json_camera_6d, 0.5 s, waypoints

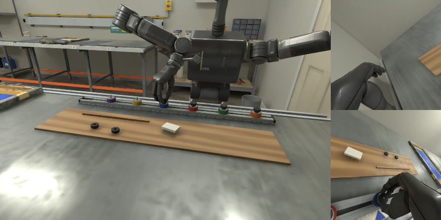R -5 -45 784, -2 91 42, -80 24 -55, 16, tips 10 31 124, 24 62 125, 6 62 125, -10 40 63, -21 39 57. L 563 -231 532, -2 91 42, 20 -41 89, 96, tips 15 12 123, 21 -106 124, 4 -106 125, -13 -107 122, -28 -104 102. Base. Camera 337, 2 -91 -42
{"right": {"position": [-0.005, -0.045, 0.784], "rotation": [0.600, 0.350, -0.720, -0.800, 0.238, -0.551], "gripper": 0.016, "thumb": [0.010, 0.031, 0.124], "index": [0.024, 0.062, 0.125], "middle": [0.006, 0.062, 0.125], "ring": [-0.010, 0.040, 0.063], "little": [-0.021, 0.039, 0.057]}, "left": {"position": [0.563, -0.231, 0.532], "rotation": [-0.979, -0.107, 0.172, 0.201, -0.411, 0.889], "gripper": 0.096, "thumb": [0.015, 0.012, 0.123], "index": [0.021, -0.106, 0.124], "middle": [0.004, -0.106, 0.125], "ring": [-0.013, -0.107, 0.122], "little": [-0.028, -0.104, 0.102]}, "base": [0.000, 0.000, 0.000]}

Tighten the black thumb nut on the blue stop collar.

{"right": {"position": [-0.006, -0.045, 0.783], "rotation": [0.062, 0.422, -0.904, -0.998, 0.005, -0.066], "gripper": 0.000, "thumb": [0.023, 0.059, 0.112], "index": [0.021, 0.048, 0.121], "middle": [0.006, 0.049, 0.119], "ring": [-0.010, 0.041, 0.058], "little": [-0.021, 0.039, 0.053]}, "left": {"position": [0.563, -0.231, 0.532], "rotation": [-0.979, -0.107, 0.172, 0.201, -0.411, 0.889], "gripper": 0.096, "thumb": [0.015, 0.012, 0.123], "index": [0.021, -0.106, 0.124], "middle": [0.004, -0.106, 0.125], "ring": [-0.013, -0.107, 0.122], "little": [-0.028, -0.104, 0.102]}, "base": [0.000, 0.000, 0.000]}
